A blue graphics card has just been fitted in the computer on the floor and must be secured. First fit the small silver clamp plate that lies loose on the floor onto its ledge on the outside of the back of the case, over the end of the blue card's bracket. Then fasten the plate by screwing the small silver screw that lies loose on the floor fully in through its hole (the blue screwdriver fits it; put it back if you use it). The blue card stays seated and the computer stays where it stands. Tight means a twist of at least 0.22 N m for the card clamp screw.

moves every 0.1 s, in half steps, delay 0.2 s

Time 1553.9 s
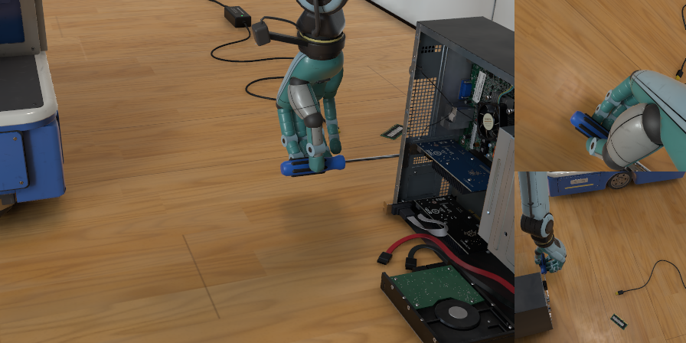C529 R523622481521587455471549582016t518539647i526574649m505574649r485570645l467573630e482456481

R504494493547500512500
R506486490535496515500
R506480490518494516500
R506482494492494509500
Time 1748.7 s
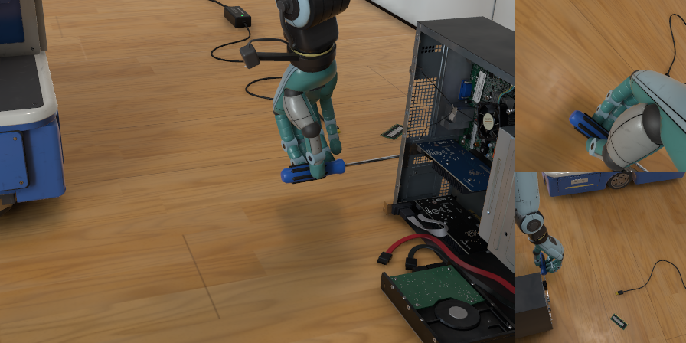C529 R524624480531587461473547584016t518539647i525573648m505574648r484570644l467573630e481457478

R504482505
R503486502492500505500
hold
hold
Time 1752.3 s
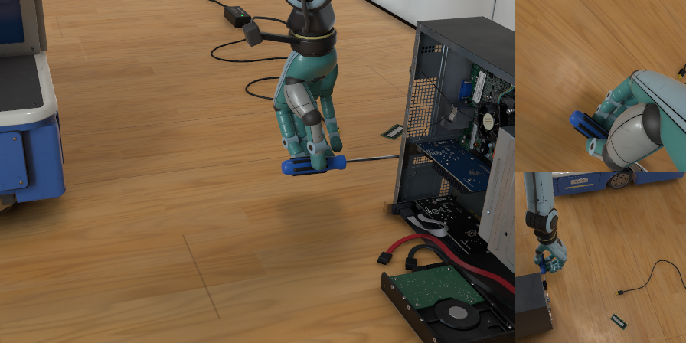C529 R524621480530583452472555579017t518539647i525573648m505574648r485570645l467573630e483454483

hold
hold
R498500499
R492500498
hold
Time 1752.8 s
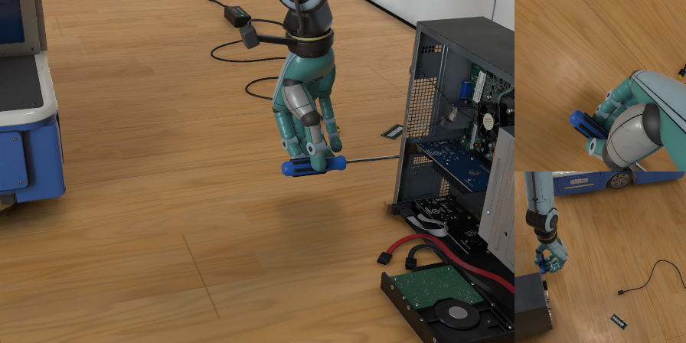C529 R524621480530582452473556578017t518539647i525573648m505574648r485570645l467573630e483454483

hold
hold
R498500499
hold
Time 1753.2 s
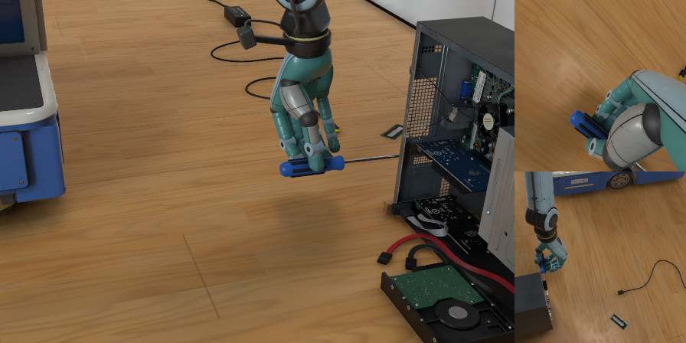C529 R523621480531582452473556578017t518539647i525573648m505574648r485570645l467573630e482454483

hold
R498500499494500499500
R497500501489500498500
R497502501486500496500
R499502502486500496500
R501502503486500496500
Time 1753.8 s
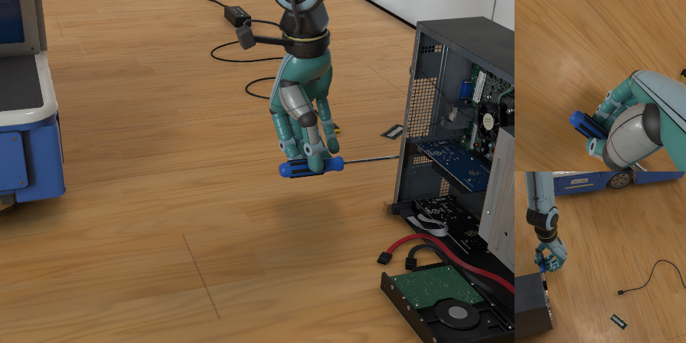C529 R523622479531581450473558577017t518539647i525573648m505574648r485570645l467573630e483454485

R500502504486500496500
R500500504484500495500
R500500504484500495500
R500500504484500495500
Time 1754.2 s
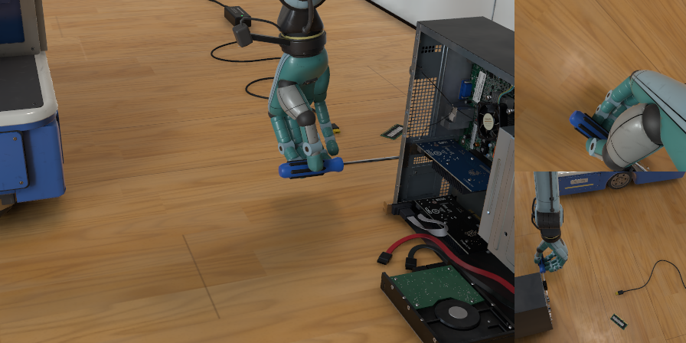C529 R523622479532577445474563573017t518539647i525573648m505574648r485570645l467573630e483454487

R501500503485502493500
R501500503
R502500501493500496500
hold
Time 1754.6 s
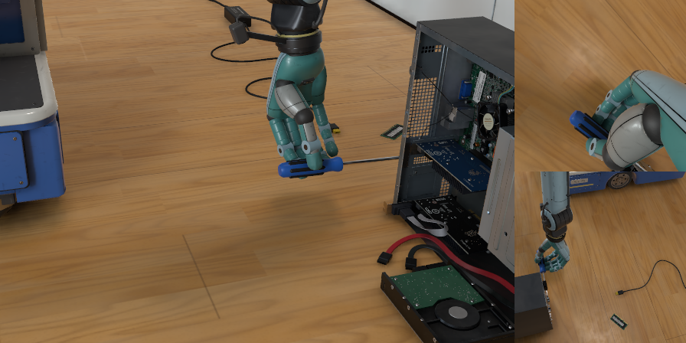C529 R522622480534571438476570567017t518539647i525573648m505574648r485570645l467573630e480456492

hold
R500498500
hold
hold
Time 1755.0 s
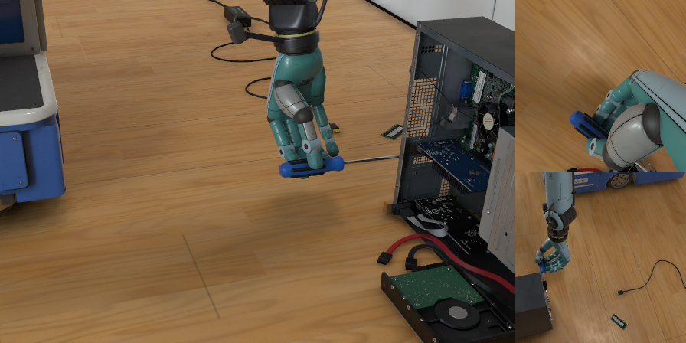C529 R523622480535569437477572565017t518539647i525573648m505574648r485570645l467573630e479457493

R503502499501498498500
R503504499502498497500
hold
hold
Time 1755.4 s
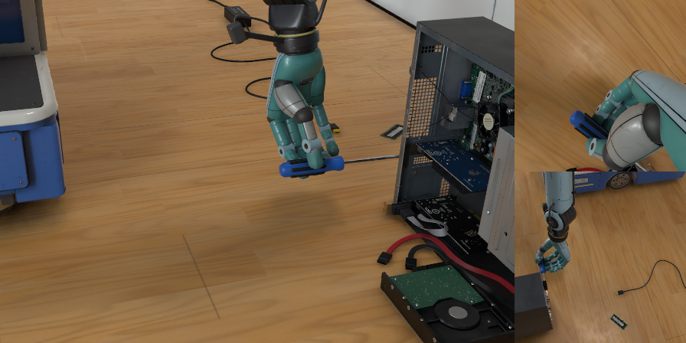C529 R523622480536569437477572566017t518539647i525573648m505574648r485570645l467573630e479457493

hold
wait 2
Rt502521493r500497499
hold
hold
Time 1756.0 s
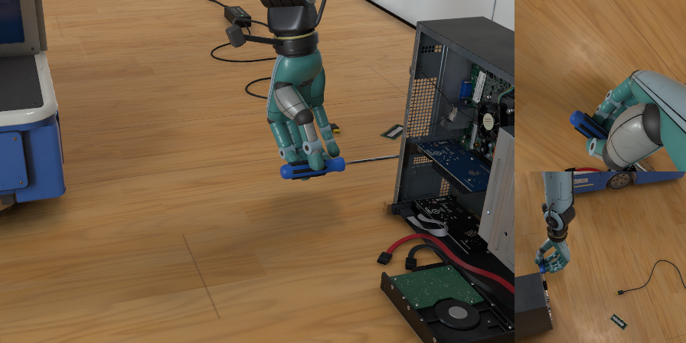C529 R523622480537569438477572566017t518539647i525573648m505574648r485570645l467573630e478457492

R502498504
R505498503
R505498503
hold
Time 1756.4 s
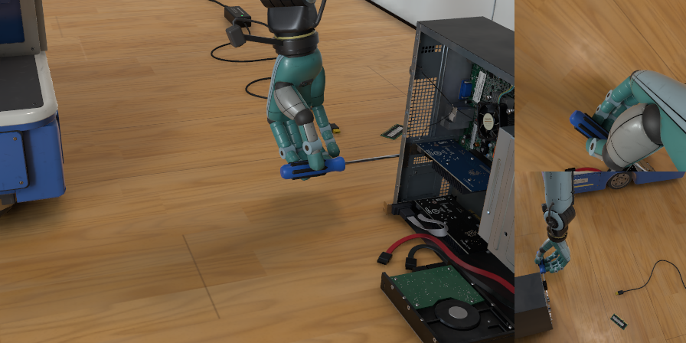C529 R523622480537569438477572566017t518539647i525573648m505573648r485569645l467573630e478457493

hold
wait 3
R501500503
R501502503
hold
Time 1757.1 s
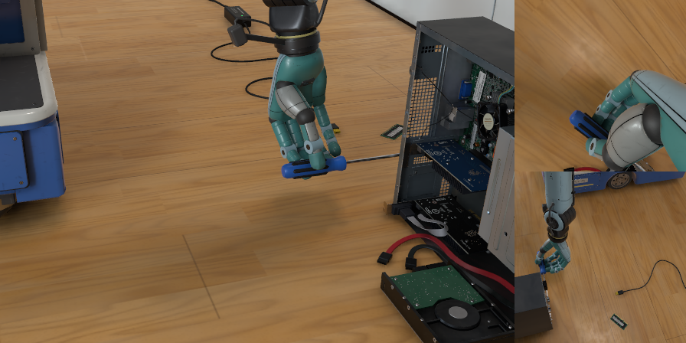C529 R524622480537569438477572566017t518539647i525573648m505573648r485569644l467573630e479457493

hold
hold
R501500503
R500502504
hold
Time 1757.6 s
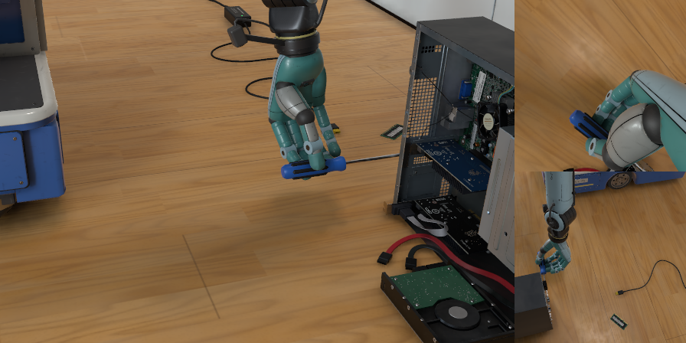C529 R524622480537569438477572566017t518539647i525573648m505573648r485569644l467573630e478458493

Rr500499499
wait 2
R501496498
R503494495
hold
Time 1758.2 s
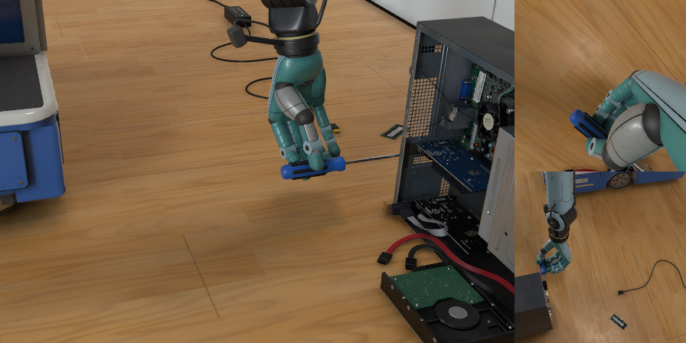C529 R523623481537569438477572566017t519539647i525573648m505573648r485568644l467573630e478458493

hold
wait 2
R501496498
R502494497
hold
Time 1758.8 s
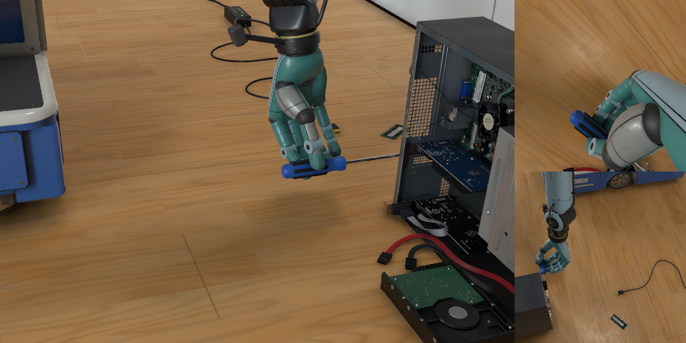C529 R524622480537569438477572566017t519539647i525573648m505573648r485569644l467573630e479457493

hold
hold
hold
Re506498501
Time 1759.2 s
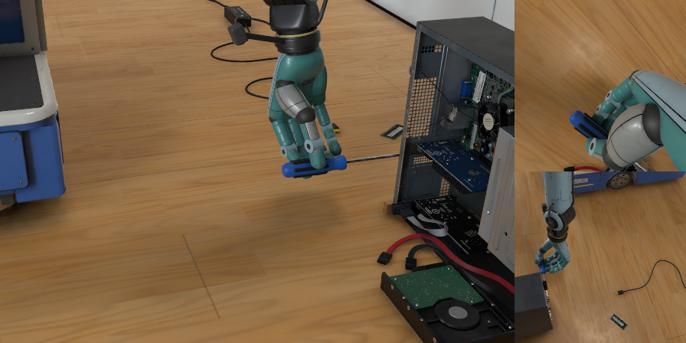C529 R524622480537569438477572566017t518539647i525573648m505573648r485569644l467573630e479457492

hold
Re513496501
hold
Re515496502
hold
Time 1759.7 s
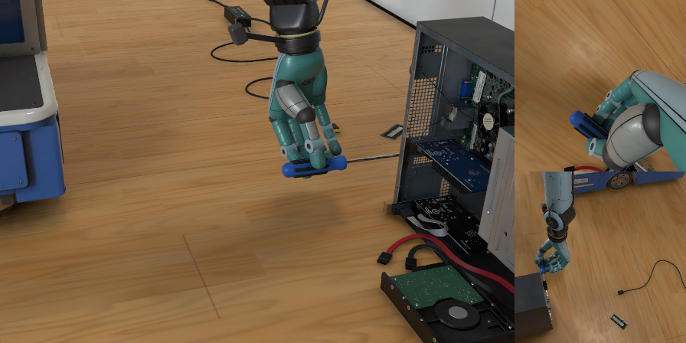C529 R524622480537569438477572566017t518539647i525573648m505573648r485569644l467573630e480456493

hold
R498498499e509496501
R489500498
R473498495511500502500
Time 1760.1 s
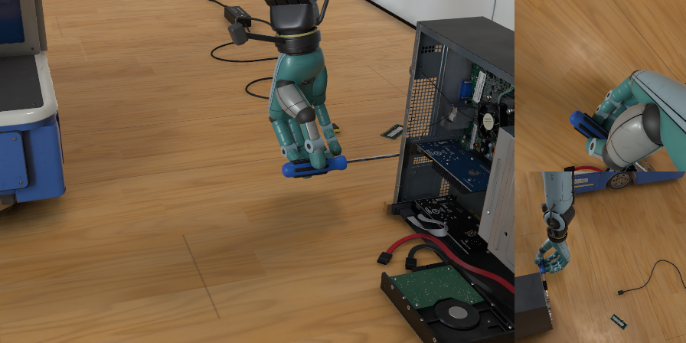C529 R524622480537569438477572566017t518539647i525573648m505573648r485569644l467573630e482456493

R456498492520500505500
R460496492523500505500
R470498496523500505500
R478502498517500506500
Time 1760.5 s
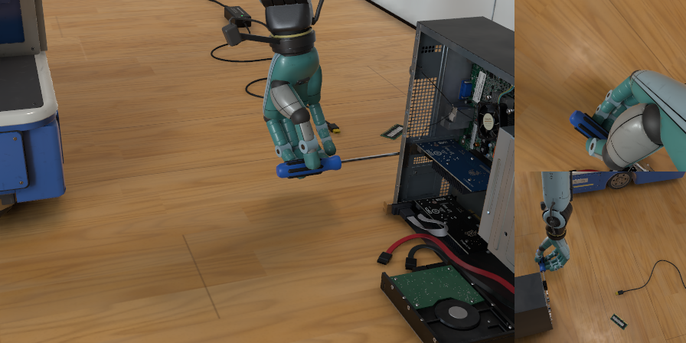C529 R520621479536573442476568570017t518539647i525573648m505573648r485569644l467573630e483453489

R479504499515500507500
R481504500514500508500
R484502499515500507500
R482506503520500510500
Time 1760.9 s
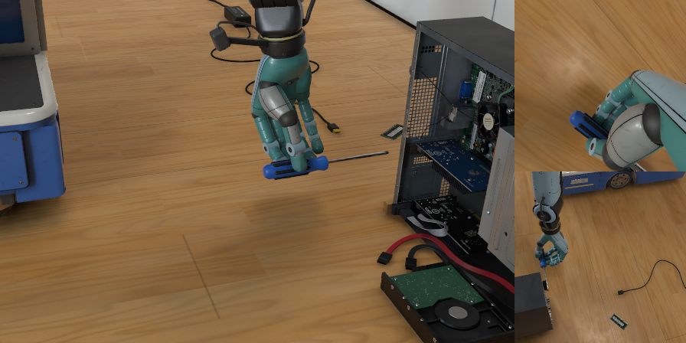C529 R516622479535579449475560576017t518539647i525573648m505573648r485569644l467573630e484452485

R478510505529500511500
R474514508537500513500
R471516505541500514500
R471516508543500515500
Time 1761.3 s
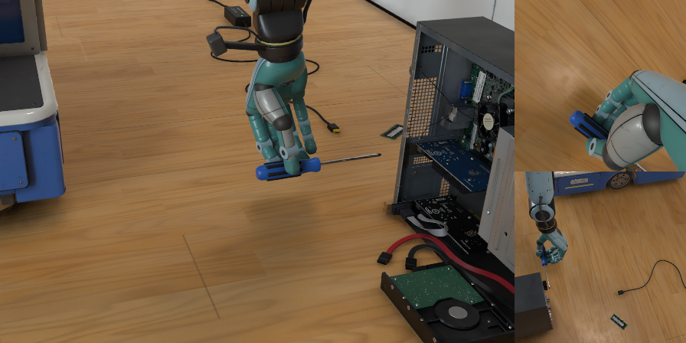C529 R513623480531585458472550582017t518539647i525573648m505573648r485569644l467573630e484453479

R471518508544500513500
R473520509544500513500
R473522509544500513500
R478528510544500513500
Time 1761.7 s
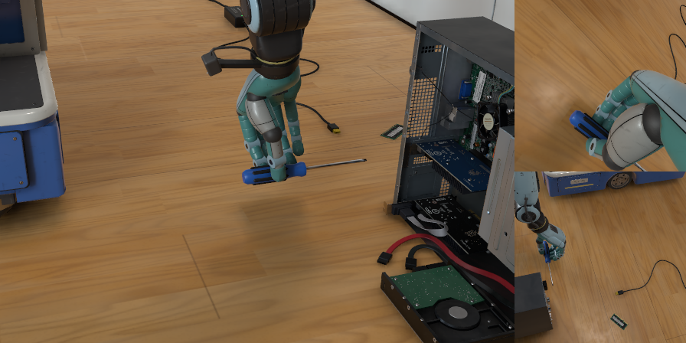C529 R508626483524595478469529591017t518539647i525573648m505573648r485569644l467573630e483458469

R482534510544500513500
R484542511542500512500t501522493r500499500
R486546510542500512500
R488548509534500509500
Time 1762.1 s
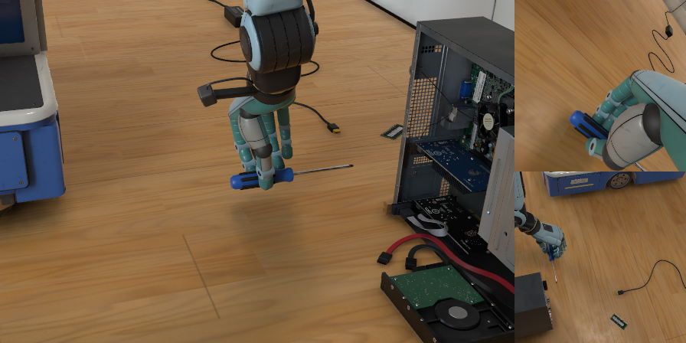C529 R505631485517598500468505595017t518539647i525573648m505573648r485569644l467573630e479469460

R492550505
R493540503512500503500
hold
hold
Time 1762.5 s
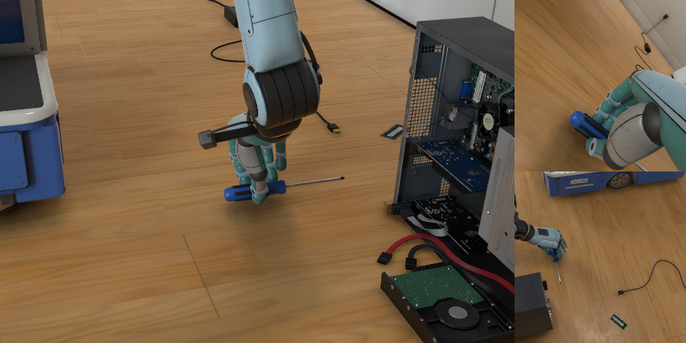C529 R503638487512598517468488594017t518539647i525573648m505573648r485569644l467573630e473484457

hold
hold
R500500500
hold
hold
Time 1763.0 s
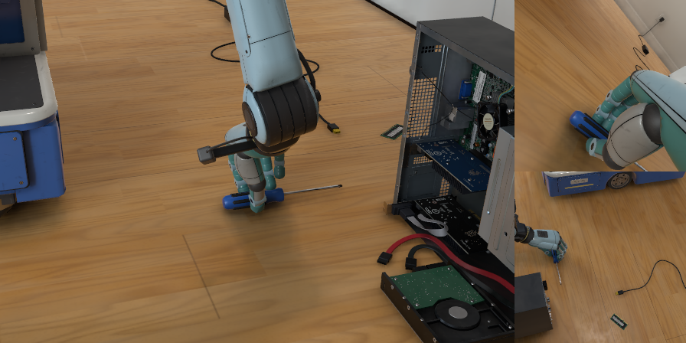C529 R502640487512598518468486594017t518539647i525573648m505573648r485569644l467573630e472486456

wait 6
Rt501517494i499487495m500496498
Rt501513496i500490497m500497499
Rt500510497i500492497r501500500
R500502500t500509498i500493498m500498499
Rt500508498
Rr499500500
Rt500507498i499493498
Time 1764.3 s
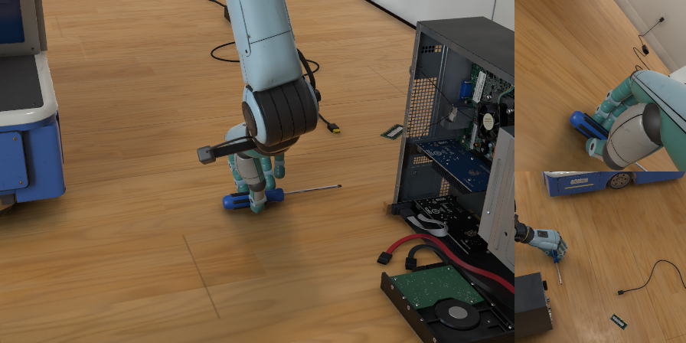C529 R502640487512598518468486594018t518538647i525573648m505574649r485570644l467573630e472486456

hold
hold
R500500500
hold
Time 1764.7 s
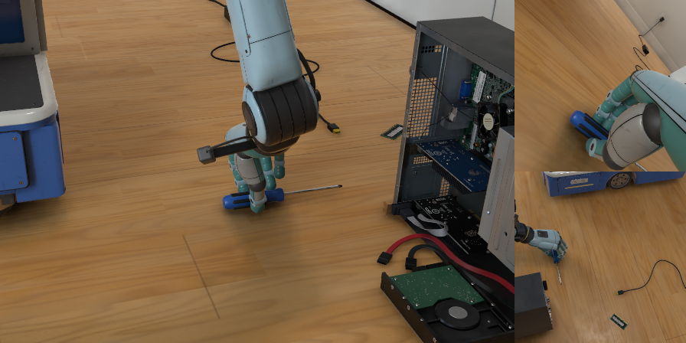C529 R502640487512598518468486594018t517538647i525573649m505574649r484570644l467573630e472486456

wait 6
Rt501506498i500494498
Rt500502500i500498500m500499500
Rt500499500i500501500m500501500
Rr500501500l500501500
hold
hold
hold
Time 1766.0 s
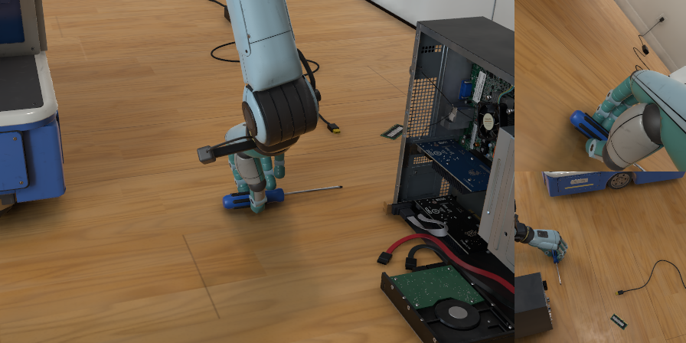C529 R502640487512598518468486594020t517537647i525575649m505576649r484571644l467573630e472486456

Rt500497500i500501500m500502500r500502500l500502500
Ri500502500
Rr500502500l500502500
Rt500497501
Ri500499500
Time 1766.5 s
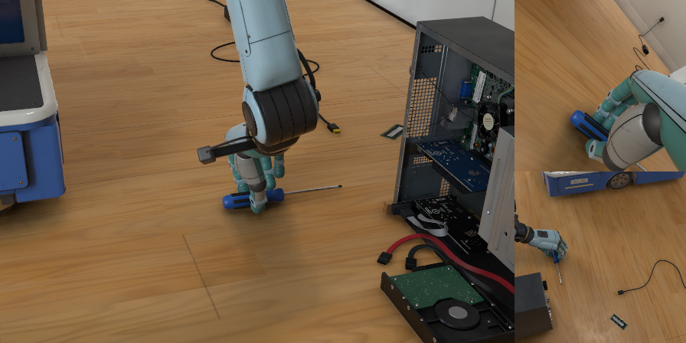C529 R502640487512598518468486594023t517536647i525577649m505578649r484572644l467575630e472486456

hold
hold
Rt500494500i500503500m500502500r500503500l500503500
Rt501491501i500504500m500503500r500507500l500507500
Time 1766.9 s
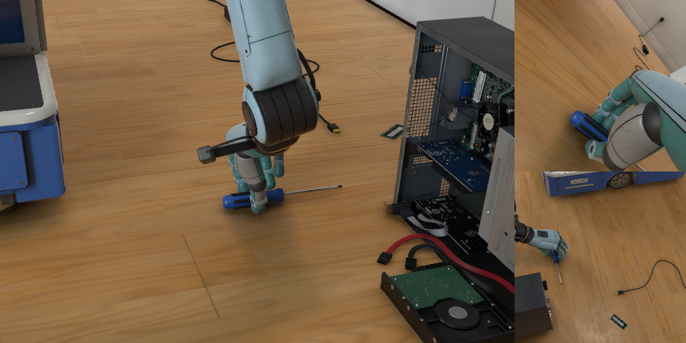C529 R502640487512598518468486594023t517536647i525576649m505578649r484573644l467576630e473486456

Rt501491501i500504500m500503500r501508500l500508500
Rt501491501
hold
Ri500501500
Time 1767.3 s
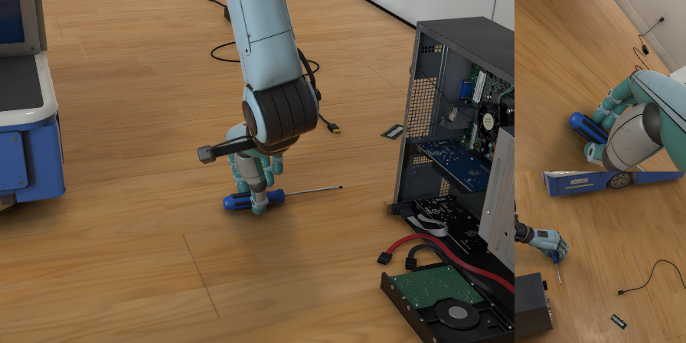C529 R503640487512598518468486594032t518531647i525580649m505581649r485581644l467584630e473485456

Rt501493501
hold
hold
Rt501494501
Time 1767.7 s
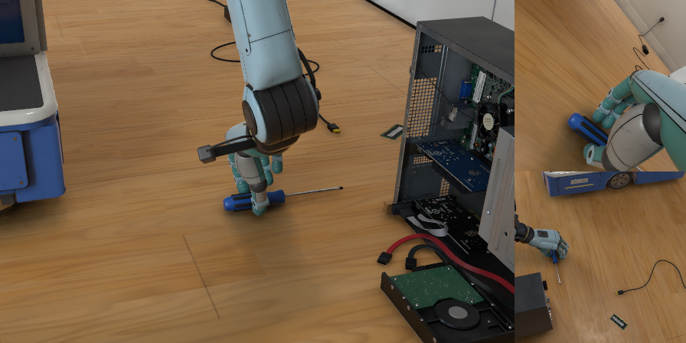C529 R503640488512598518468486594034t518529647i525581649m505581649r485582644l467584630e473485456

R498500499t501495502
R500494500
R500488500497500501500
R501482503489500507500
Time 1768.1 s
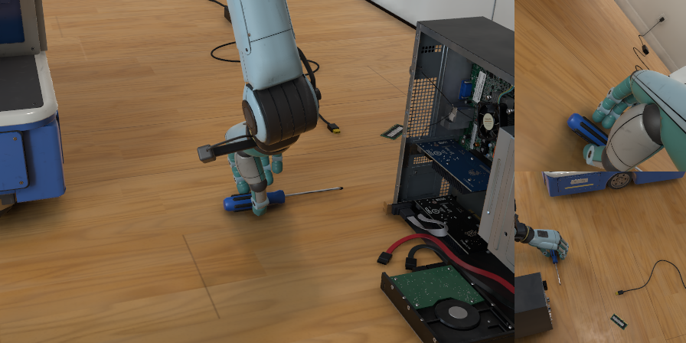C529 R502639487512598518468486594035t518528648i525581649m505581649r485582644l467584630e473485456

R502476504480500513500t500501499
R504474505471500520500t499504499
R501476506471500520500t499505499
R502484504477500514500
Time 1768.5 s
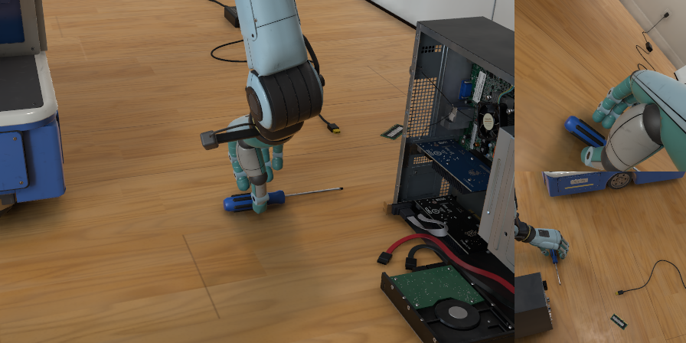C529 R502637487507599510469492595037t518527648i525581649m505581649r485582644l467584630e476480459

hold
hold
hold
hold
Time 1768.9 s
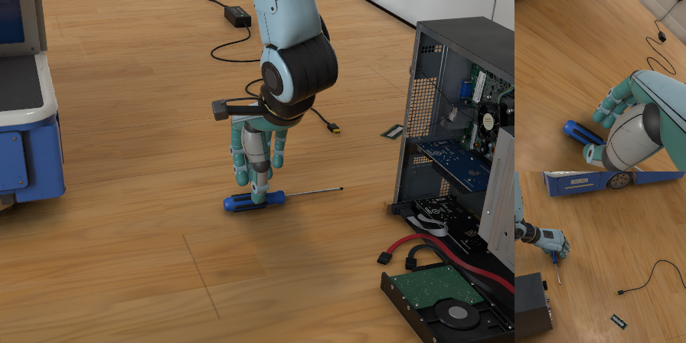C529 R502635487501600501469500595034t518530648i525581649m505581649r485582644l467584630e477476464

hold
Rt500499500i500503501m500501500
Rt500489502i501513503m500508502r500493497l500498500
Rt500475502i502529502m501523502r501477481l504482493
Rt501469501i503532500m502535501r503467457l507467475
Rt501471497i503528497m503528500r503477448l508466450
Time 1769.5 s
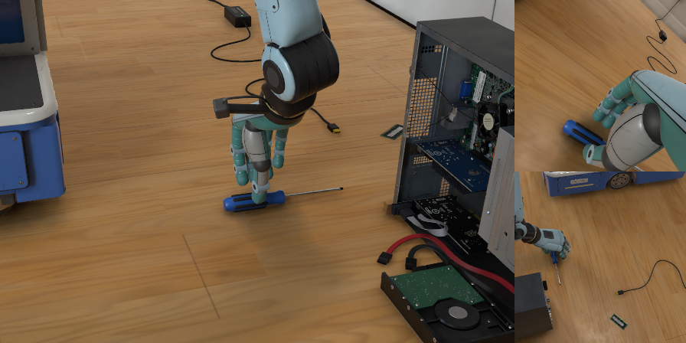C529 R502635487501600500469500595047t518523649i525590651m505586650r485577642l467583630e478476464

Rt500481496m502521498r502491462l502483454
Rr500499482l501497470
Ri500503499r500499492
Rr500500494l500500496
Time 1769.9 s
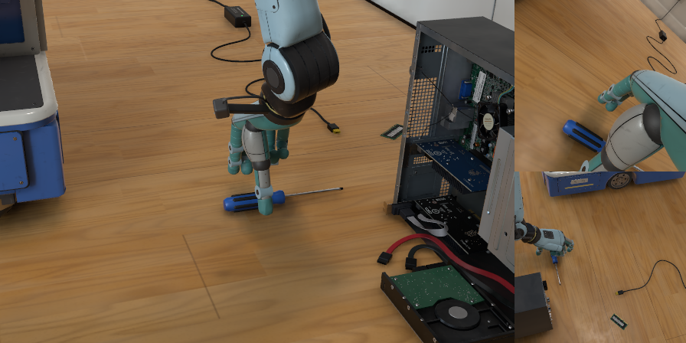C529 R502635487501600500469500595114t518490648i528622649m507622650r488548586l475546578e478476464

Rt500507501i500497500m500497500
Rt500511501i500493500m500493499
Rt500513501i500490500m500490500
Rt500511500i500493499m500490500
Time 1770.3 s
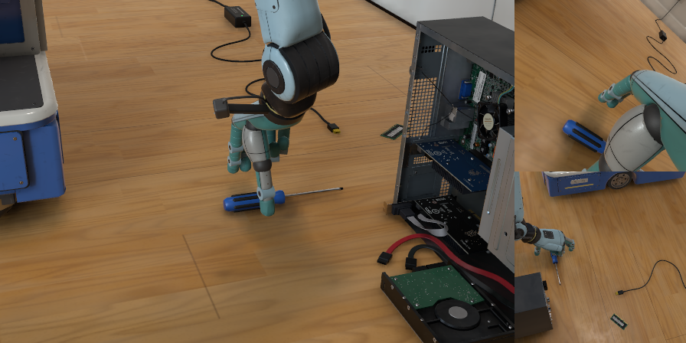C529 R502635487501600500469500595114t518489647i528622649m507624649r488547580l474546571e478476464

Rt500511500i500493499m500490500
Rt500511500i500492500m500489500
Rt500511500i500490500m500489500
Rt500511500i500489500m500489500
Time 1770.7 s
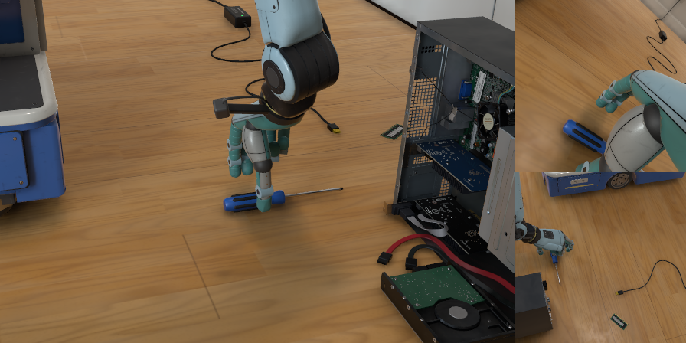C529 R502635487501600500469500595084t518507648i528608649m507610649r488547579l474546571e478476464

Rt500510500i500489500m500489500
Rt500509500i500489500m500489500
Rt500508500i500489500m500489500
Rt500498500i500499500m500499500
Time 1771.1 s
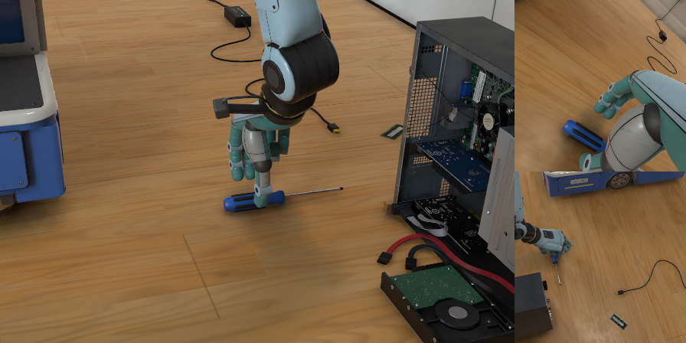C529 R502635487501600500469500595057t518520648i528595649m507595649r488547579l474546571e478476464

Rt500505499i500496499m500497499r500501498l501500498
Rt500499500i500498500m500498500r500500499l501500500
Rt500503500i500495500m500495500
Rt500502500m500496500
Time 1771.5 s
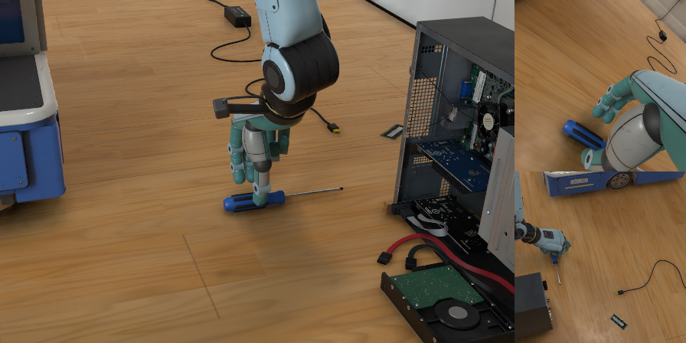C529 R502635487501600500469500595046t518525648i528588649m507589649r488548578l475546570e478476464

Rt501510498i500496499m500496499r500500499l500500499
Rt500500501i500499500m500499500r500501500l499500500
Rt500501500i500499500m500499500l500501500
Rt500507499i500495499m500496499r500500498l500501498
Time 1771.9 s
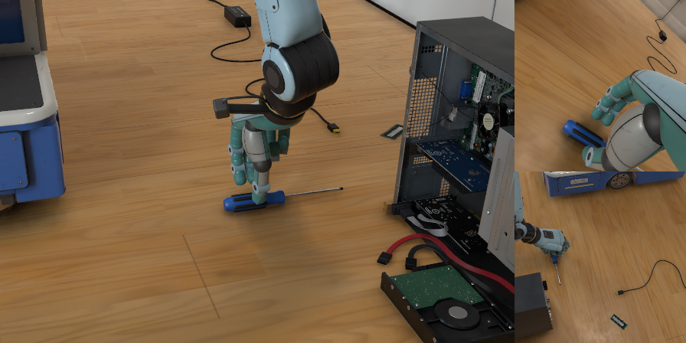C529 R502635487501600500469500595035t518531647i528583649m507583648r488548578l475546571e478476464

Rt500499500i500501500m500500501r500500501l501500500
hold
Ri500503501r500500501
Rm500501500
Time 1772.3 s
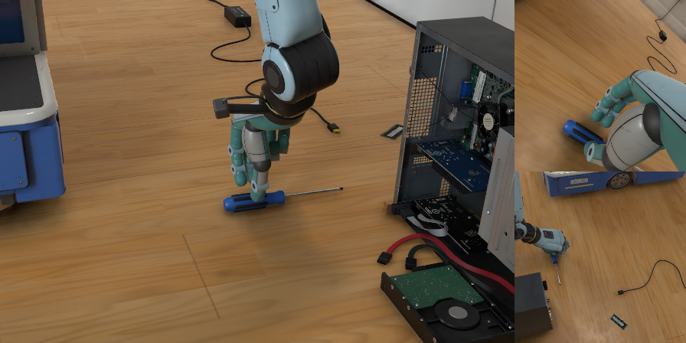C529 R502635487501600500469500595033t518532647i528582649m507582649r489548578l475547570e478476464

hold
hold
R501512498499502502500t500503500i500497500m500497500
R501526494499504502500t500506499i500497499m500497499
R501534494t500501500i500499500m500499500
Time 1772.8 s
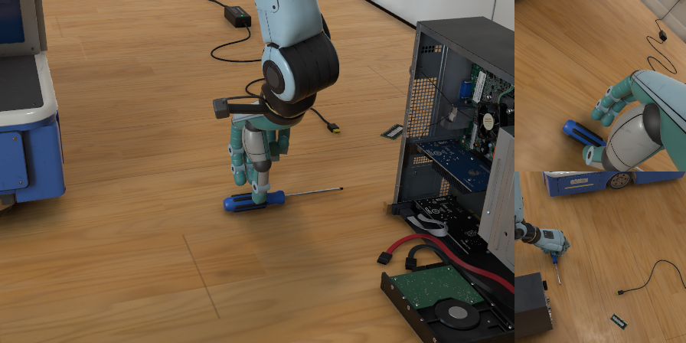C529 R502635487501600500469500595037t518528648i528583649m507583649r489548578l475547571e477476464

R500532496t500502500i500499500m500498500
R501524498t501510498i500495499m500495499r500500498l500500498
R501516498t500499500i501500500m500499500r499500500l500500501
R500510500t500498500i500501500r500500501l500500501
